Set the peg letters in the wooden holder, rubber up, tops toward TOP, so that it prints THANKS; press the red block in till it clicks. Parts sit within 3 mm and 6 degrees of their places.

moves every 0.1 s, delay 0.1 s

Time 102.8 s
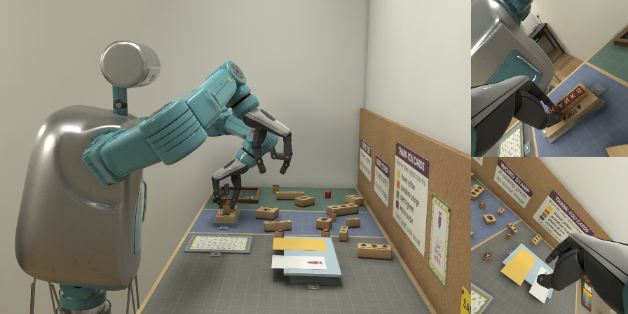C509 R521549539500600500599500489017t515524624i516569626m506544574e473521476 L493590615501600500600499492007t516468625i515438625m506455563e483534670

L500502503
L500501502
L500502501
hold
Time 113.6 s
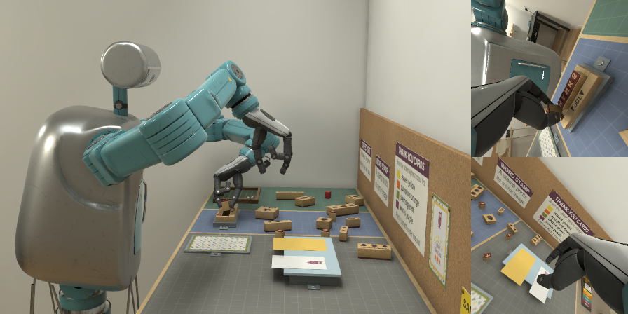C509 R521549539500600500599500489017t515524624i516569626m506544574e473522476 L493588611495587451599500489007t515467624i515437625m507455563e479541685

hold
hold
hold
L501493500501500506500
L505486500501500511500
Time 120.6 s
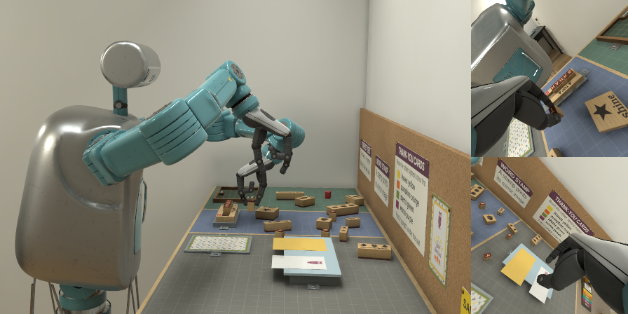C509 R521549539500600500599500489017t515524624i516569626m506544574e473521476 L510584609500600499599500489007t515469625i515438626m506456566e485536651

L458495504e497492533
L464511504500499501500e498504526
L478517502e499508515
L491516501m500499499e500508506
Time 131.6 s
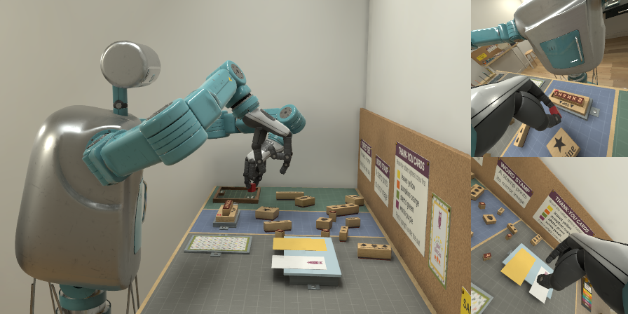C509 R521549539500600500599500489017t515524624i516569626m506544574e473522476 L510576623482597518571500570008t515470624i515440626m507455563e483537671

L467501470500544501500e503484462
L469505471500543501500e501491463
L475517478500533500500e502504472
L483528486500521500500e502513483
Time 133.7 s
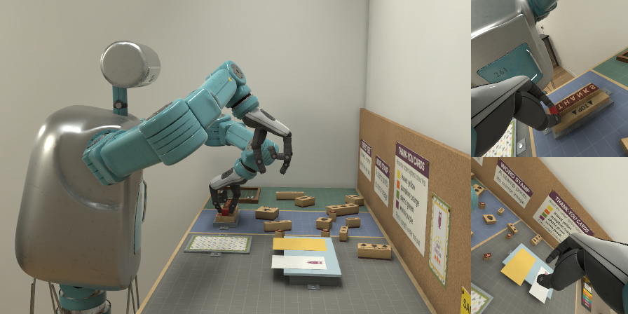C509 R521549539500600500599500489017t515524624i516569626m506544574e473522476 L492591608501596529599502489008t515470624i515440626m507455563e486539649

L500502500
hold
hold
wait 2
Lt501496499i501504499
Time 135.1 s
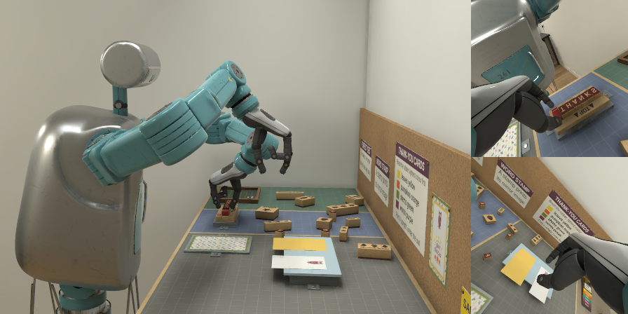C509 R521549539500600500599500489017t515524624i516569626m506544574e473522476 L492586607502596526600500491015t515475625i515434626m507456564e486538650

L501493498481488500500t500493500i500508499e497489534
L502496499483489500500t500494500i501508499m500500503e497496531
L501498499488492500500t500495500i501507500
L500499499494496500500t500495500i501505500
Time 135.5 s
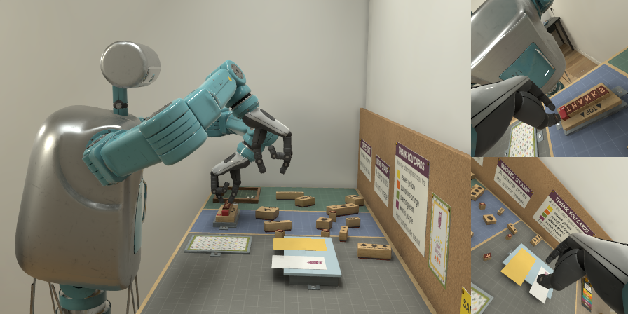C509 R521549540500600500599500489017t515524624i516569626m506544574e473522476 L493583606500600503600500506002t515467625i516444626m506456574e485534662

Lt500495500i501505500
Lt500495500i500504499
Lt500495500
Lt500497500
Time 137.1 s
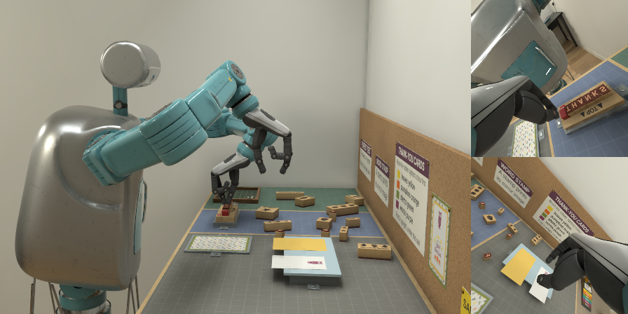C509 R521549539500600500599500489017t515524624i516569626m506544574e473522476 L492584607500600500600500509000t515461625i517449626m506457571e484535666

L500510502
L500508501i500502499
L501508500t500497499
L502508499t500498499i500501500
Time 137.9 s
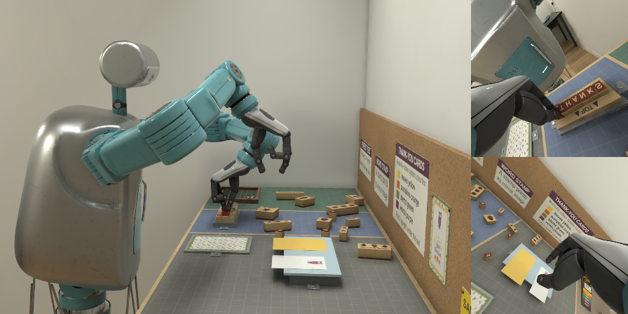C509 R520549540500600500599500489017t515524624i516569626m506544574e473522476 L492589607499600500600501508000t515462625i517451625m506457572e484539666

L504517497m500500501
L506517496
L507517497t500496499i500499500
L507517499
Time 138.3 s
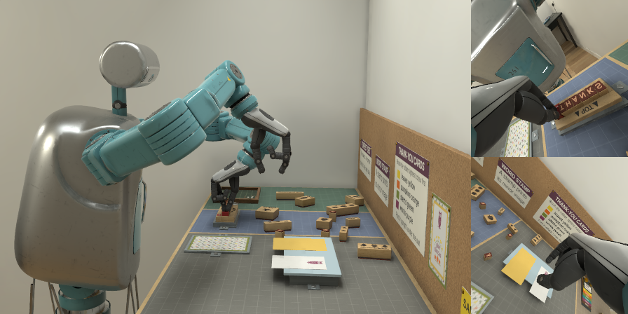C509 R520549540500600500599500489017t515524624i516569626m506544574e473522476 L492589607499600501600501508000t515461625i517450625m506457573e485538666

L505517500m500500501
L504516501
L503512500
L501508500
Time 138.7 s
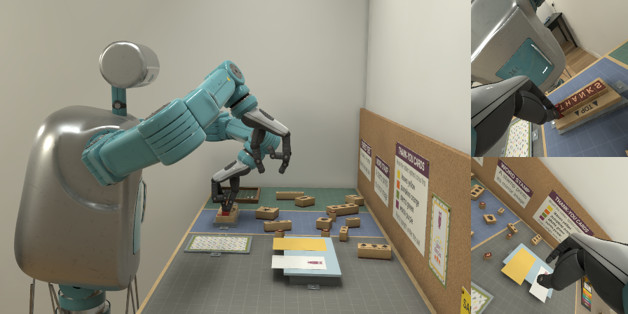C509 R520549539500600500599500489017t515524624i516569626m506544574e473522476 L492589607499600500600501508000t515461625i517450625m506457574e485538666

L500503500
L499497501
L500491499
L500487497
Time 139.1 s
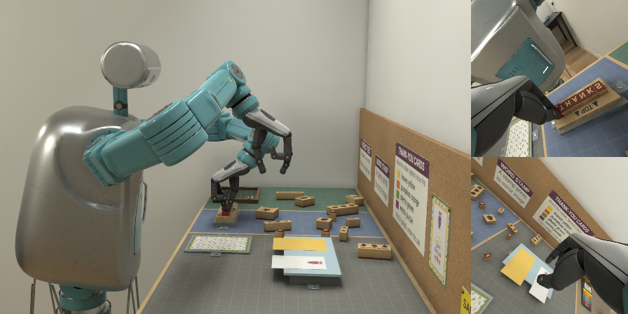C509 R521549539500600500599500489017t515524624i516569626m506544574e473522476 L492589608500600500600500508000t515461625i517450625m506457574e485538667

L501487495
L501490495
L500495497
hold
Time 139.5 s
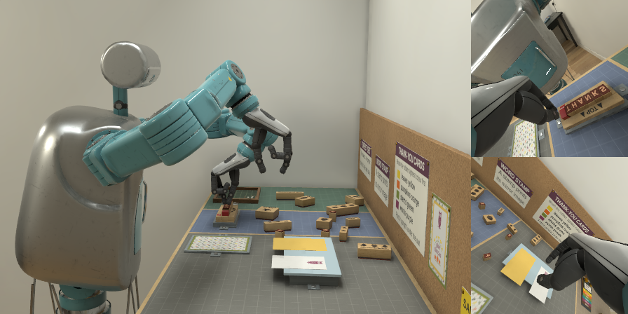C509 R521549539500600500599500489017t515524624i516569626m506544574e473522476 L493584606500600500600500508000t515461625i517450625m506457574e484535665

hold
hold
hold
hold
Lt500497499i500499500
hold
hold
hold
hold
hold
hold
hold
hold
Lt500497499
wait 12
Li500498500
hold
L501498500t500498499i500497501
L503494500t500506500i499489502
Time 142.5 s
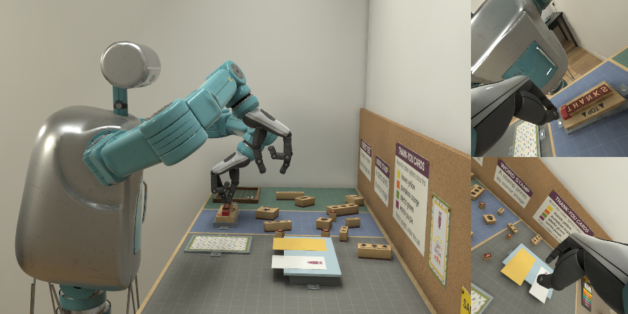C509 R521549539500600500599500489017t515524624i516569626m506544574e473522476 L492583606500600500600500509000t515462625i517450625m506457574e484535665

L505490500t500516500i498479502e499491497
L506486501t500520500i499480500
L507484501i499485498
L507484500t500508499i499490498
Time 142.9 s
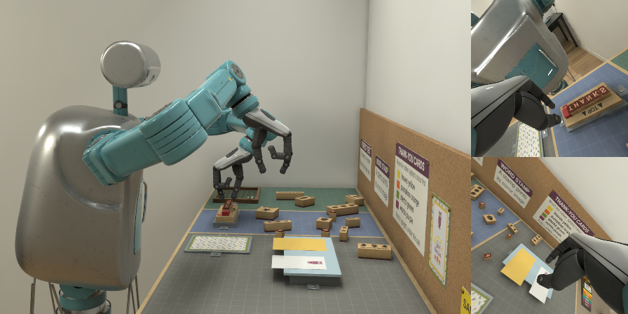C509 R521549539500600500599500489017t515524624i516569626m506544574e473522476 L495578606500600500600500509018t515477625i516432627m506457574e484532664

L507484500
L507483501t500501500
L508483501t500499500
L508484500t500499500
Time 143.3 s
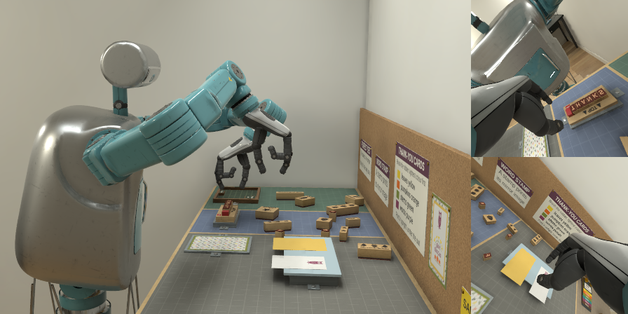C509 R521549539500600500599500489017t515524624i516569626m506544574e473522476 L497572606500600500600500509026t515482624i515425625m506457574e484530662

L507484500
L507484501i500501500e498488493
L507484501
L506487500
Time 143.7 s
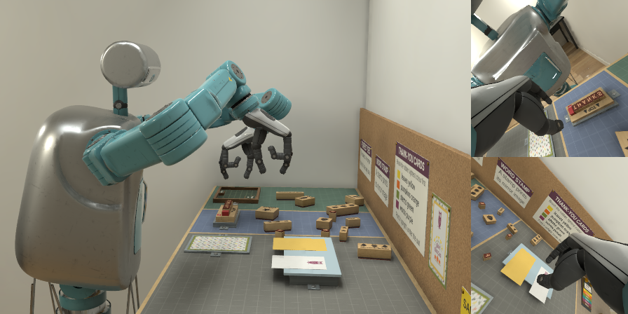C509 R521549539500600500599500489017t515524624i516569626m506544574e473522476 L501564607500600500600500509025t515481624i515425625m506457574e483525658

L504491500
L502495500
hold
L500500500
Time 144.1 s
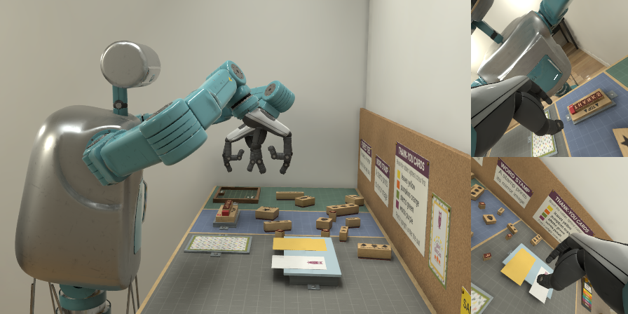C509 R521549539500600500599500489017t515524624i516569626m506544574e473522476 L503561607500600500600500509025t515481624i515425625m506457574e483524657

hold
hold
hold
hold
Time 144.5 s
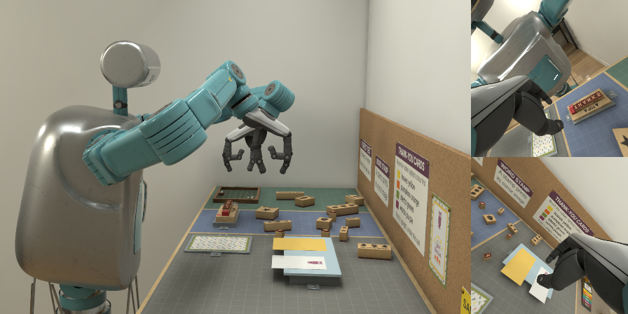C509 R521549539500600500599500489017t515524624i516569626m506544574e473522476 L503561607500600500600500508025t515481624i515425625m506457574e483524657

hold
hold
hold
hold
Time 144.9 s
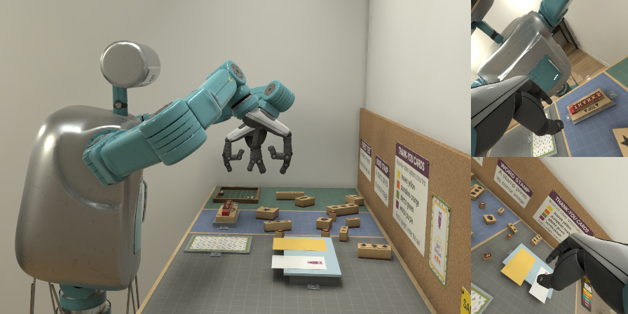C509 R521549539500600500599500489017t515524624i516569626m506544574e473522476 L503561607500600500600500508025t515481624i515425625m506457574e483524657

done
